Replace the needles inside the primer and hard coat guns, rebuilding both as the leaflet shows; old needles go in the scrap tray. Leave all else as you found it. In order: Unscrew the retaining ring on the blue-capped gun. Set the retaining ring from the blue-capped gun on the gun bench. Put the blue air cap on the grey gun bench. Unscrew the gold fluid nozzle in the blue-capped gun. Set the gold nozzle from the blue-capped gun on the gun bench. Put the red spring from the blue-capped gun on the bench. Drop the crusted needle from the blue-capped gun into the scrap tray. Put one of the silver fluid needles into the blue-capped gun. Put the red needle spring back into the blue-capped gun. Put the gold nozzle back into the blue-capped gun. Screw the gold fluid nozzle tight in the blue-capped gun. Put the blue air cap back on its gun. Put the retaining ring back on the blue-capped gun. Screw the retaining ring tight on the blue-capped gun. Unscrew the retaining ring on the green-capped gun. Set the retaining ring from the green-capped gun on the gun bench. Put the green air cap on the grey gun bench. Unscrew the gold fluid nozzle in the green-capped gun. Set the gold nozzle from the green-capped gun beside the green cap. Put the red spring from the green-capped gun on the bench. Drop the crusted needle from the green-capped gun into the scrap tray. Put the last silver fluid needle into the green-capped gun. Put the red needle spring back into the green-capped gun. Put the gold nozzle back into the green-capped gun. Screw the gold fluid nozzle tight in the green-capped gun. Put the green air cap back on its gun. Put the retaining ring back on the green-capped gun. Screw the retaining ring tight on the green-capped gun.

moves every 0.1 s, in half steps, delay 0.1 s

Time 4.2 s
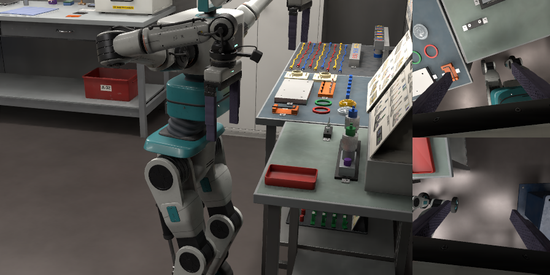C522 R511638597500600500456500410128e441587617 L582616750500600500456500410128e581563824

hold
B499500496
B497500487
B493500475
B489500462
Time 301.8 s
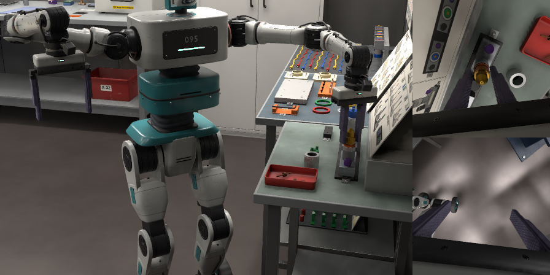C522 R401638630500600500411500455128e357588688 L612672662500600500412500453039e596605735

L500502500500390500500
L500502500500390500500
L500500500500390500500e500496498
L500498500500390502500
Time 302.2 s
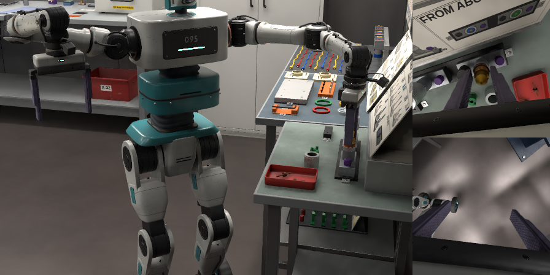C522 R401638630500600500411500455128e357588688 L612672662500600500476500403039e596605735

L500498500500390500500
L500502500500390500500e500498502
L500500500500390500500
L502498500500388500500
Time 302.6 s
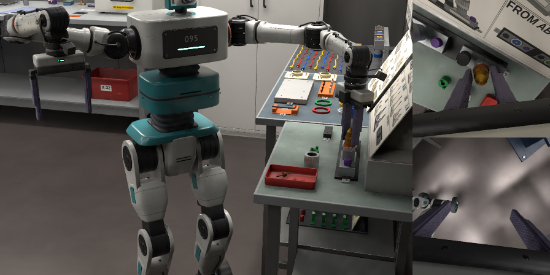C522 R401638630500600500411500455128e357588688 L612672662500600500556500417039e596605735

L500500500500388500500
L500502500500398500500e500494500
L500500500500436500500
hold
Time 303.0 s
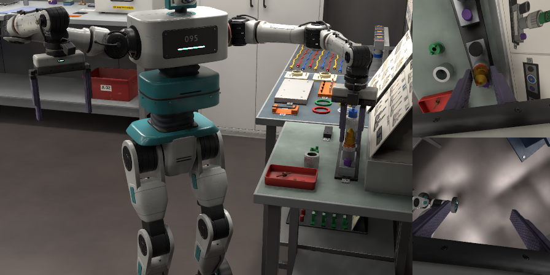C522 R401638630500600500411500455128e357588688 L612672661500600500596500472039e596604735

hold
L500502500500500500461
hold
hold
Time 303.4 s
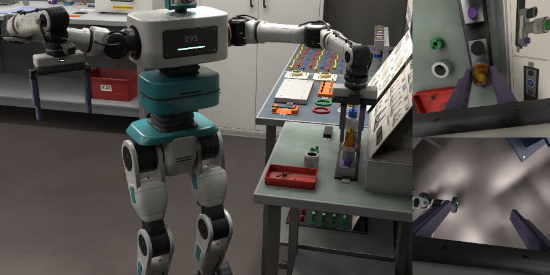C522 R401638630500600500411500455128e357588688 L612672661500600500596500473037e596605735

hold
hold
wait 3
L502500500500544500500
L502500500498590500500
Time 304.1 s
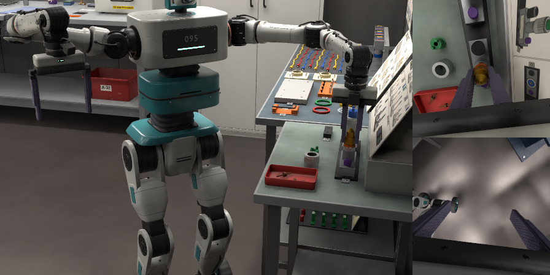C522 R401638630500600500411500455128e357588688 L611672661500600500595501469029e596605735

L502500500498606500500
L502500500500606500500
L502500500500606498500e500496502
L502500500500608498500
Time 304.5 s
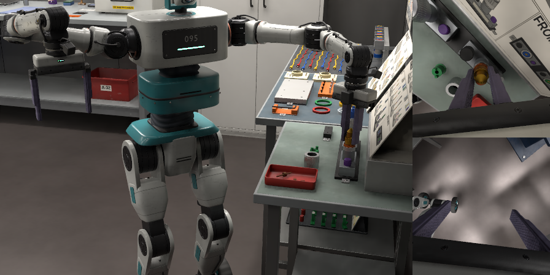C522 R401638630500600500411500455128e357588688 L611672661500600500546500411029e596605735

L502500500500608500500
L502500500500606500500
L502500500498606500500e501494504
L502500500498606500500
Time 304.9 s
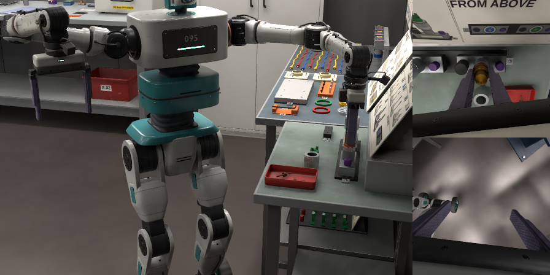C522 R401638630500600500411500455128e357588688 L611672662500600500468500405029e596605735

L502500500500606500500
L502500500500606500500
L502500500498606500500
L502500500498606500500e502498501
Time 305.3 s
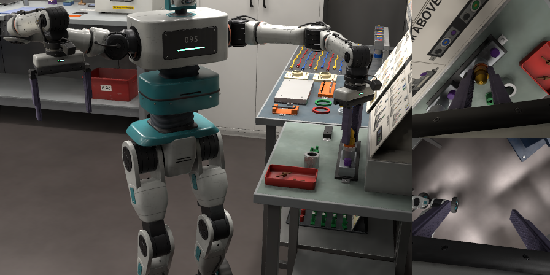C522 R401638630500600500411500455128e357588688 L611672661500600501409500458029e596606735

L502500500498606500500
L502500500498598500500
L502500500500562500500
hold
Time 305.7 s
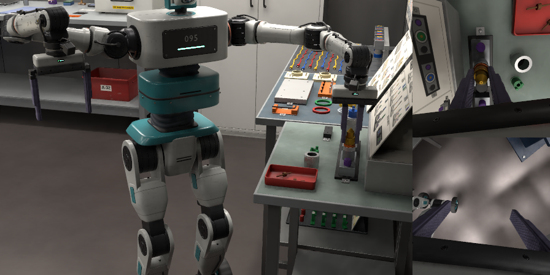C522 R401638630500600500411500455128e357588688 L611672661500600500404500528029e596606735

L502500501500506500500
hold
hold
L502500501500502500519
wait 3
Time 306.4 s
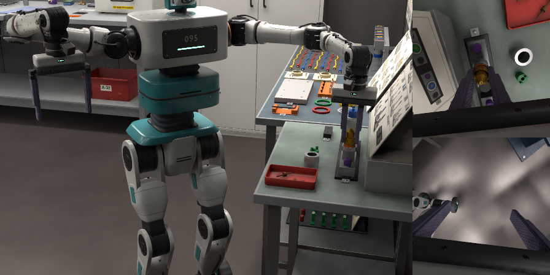C522 R401638630500600500411500455128e357588688 L611672661500600500405500533029e596606735

hold
hold
hold
hold
hold
